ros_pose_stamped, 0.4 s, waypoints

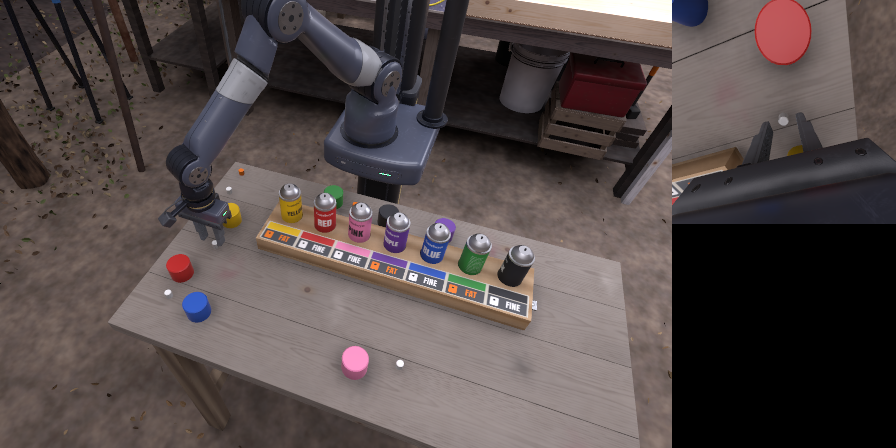R 527 -236 37, 0 0 -100, 1 -100 0, 36. Base. Camera 1019 262 820, -62 -23 -75, -37 93 2
pose: {position: {x: 0.5265, y: -0.2358, z: 0.0369}, orientation: {x: 1.000, y: 0.003, z: -0.001, w: 0.001}}
gripper: {position: 0.0359}
base: {forward: 0.0000, left: 0.0000, turn_left: 0.000}

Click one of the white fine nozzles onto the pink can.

pose: {position: {x: 0.5260, y: -0.2342, z: 0.0209}, orientation: {x: 1.000, y: 0.003, z: 0.000, w: 0.002}}
base: {forward: 0.0001, left: 0.0001, turn_left: 0.000}
